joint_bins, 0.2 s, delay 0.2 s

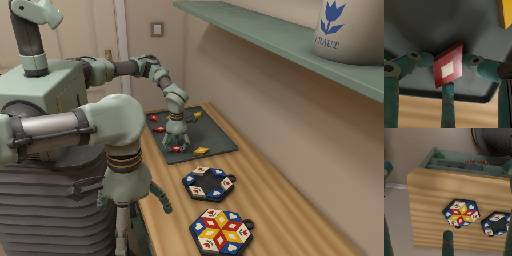R joints -16 119 26 120 -92 99 99, 355 -373 284, 0 0 -100, 0 100 0, 142, tips 0 -82 147, 71 41 147, -71 41 147. L joints 75 57 -92 120 -134 98 6, 408 275 24, 0 0 -100, 88 -47 0, 42, tips 0 28 146, 26 -15 146, -25 -14 146. Torso joints 394. Base. Camera 468 -773 749, 0 86 -51, 100 2 4

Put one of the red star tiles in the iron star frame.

128 128 128 128 128 128 128 255 128 128 128 128 128 128 128 128 128 135 122 128 127 131 133 119 49 128 128 128 128 128 128 128 128 128 128 128 128 128
